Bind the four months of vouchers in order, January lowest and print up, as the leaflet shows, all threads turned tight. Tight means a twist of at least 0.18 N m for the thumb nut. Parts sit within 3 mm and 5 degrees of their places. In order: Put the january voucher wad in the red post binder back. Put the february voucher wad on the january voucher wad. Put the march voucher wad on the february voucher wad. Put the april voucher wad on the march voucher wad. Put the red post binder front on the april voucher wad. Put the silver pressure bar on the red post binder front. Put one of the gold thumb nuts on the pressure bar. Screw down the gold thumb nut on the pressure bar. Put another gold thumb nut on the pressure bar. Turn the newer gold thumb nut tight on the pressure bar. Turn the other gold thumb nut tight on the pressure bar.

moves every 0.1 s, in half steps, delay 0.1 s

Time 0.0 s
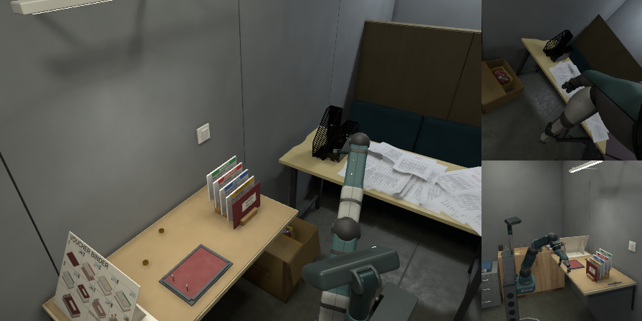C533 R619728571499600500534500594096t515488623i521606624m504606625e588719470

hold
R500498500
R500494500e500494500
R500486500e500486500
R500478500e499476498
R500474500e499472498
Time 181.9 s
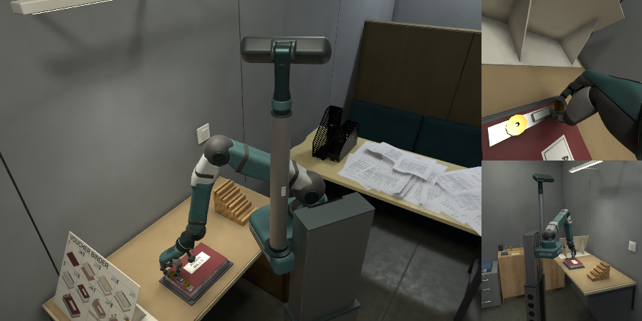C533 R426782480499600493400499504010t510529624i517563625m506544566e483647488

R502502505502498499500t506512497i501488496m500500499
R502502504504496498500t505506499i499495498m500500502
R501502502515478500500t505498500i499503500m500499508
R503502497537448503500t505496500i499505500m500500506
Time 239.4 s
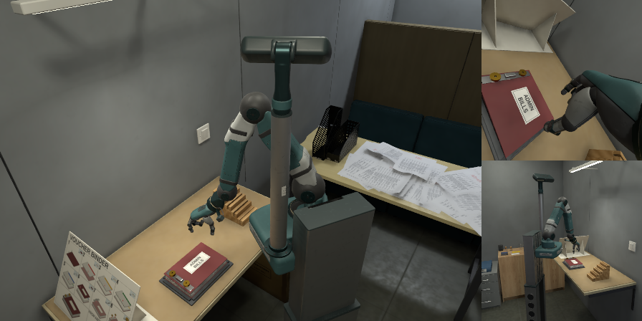C533 R457752509499600499402499522047t515504624i515589625m506543574e514616501

hold
hold
hold
hold
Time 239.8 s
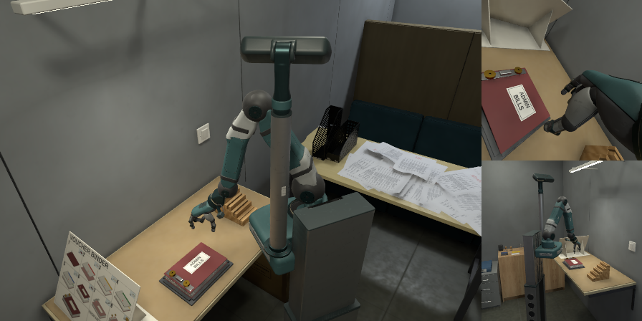C533 R457751510500600500403500523047t515504624i515589625m506543574e515615501

hold
hold
hold
hold
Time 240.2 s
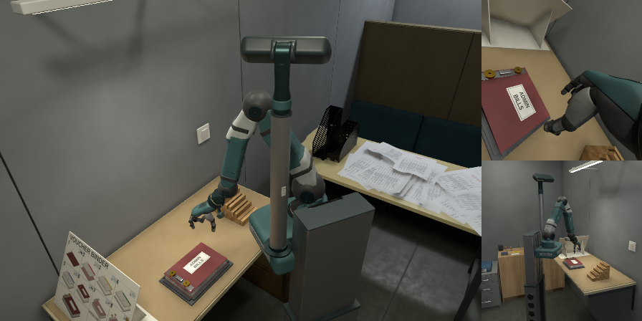C533 R457751511500600500403500523047t515504624i515589625m506543574e515615501

hold
hold
hold
hold
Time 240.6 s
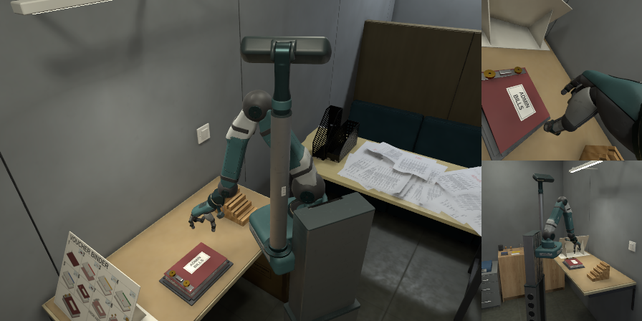C533 R457751511500600500403500523047t515504624i515589625m506543574e515615501

done
